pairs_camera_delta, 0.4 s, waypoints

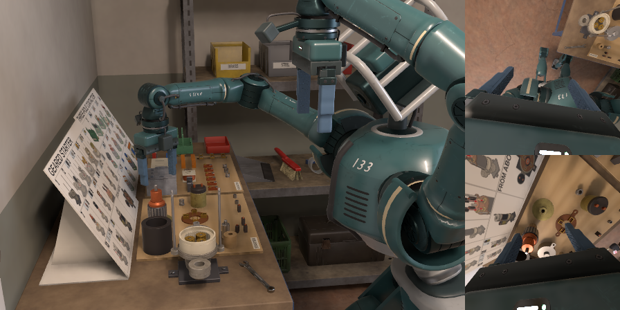R -192 52 1375, 2 95 32, 64 -25 72, 87. L 129 -64 848, 1 95 32, -14 -32 94, 110. Base. Camera 625, -1 -95 -32

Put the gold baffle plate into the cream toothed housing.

R: position x=-5 y=+82 z=+41 rotation rx=+0.0 ry=+0.9 rz=+0.7 | L: position x=+0 y=+0 z=+0 | base forward=+0 left=+0 turn_left=+0.0
